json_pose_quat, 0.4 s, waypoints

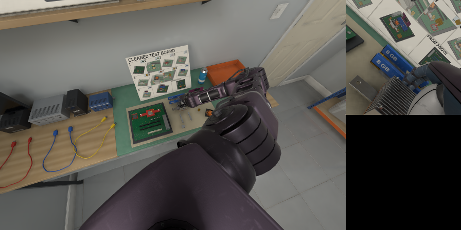R 384 -388 56, 0 0 -100, 91 -41 0, 53, tips 12 8 105, 20 73 105, 5 73 105, -8 33 51, -17 33 46. Base. Head -42 62. Camera 99 -48 728, 35 -31 -88, -67 -74 0
{"arm": {"position": [0.384, -0.388, 0.056], "rotation": [0.001, -0.840, -0.543, 0.000], "gripper": 0.053, "thumb": [0.012, 0.008, 0.105], "index": [0.020, 0.073, 0.105], "middle": [0.005, 0.073, 0.105], "ring": [-0.008, 0.033, 0.051], "little": [-0.017, 0.033, 0.046]}, "base": [0.000, 0.000, 0.000], "head": [-0.732, 1.077]}

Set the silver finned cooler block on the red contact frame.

{"arm": {"position": [0.410, -0.342, 0.106], "rotation": [0.001, -0.840, -0.543, -0.001], "gripper": 0.038, "thumb": [0.014, 0.031, 0.101], "index": [0.019, 0.062, 0.105], "middle": [0.005, 0.061, 0.103], "ring": [-0.008, 0.033, 0.049], "little": [-0.017, 0.033, 0.044]}}
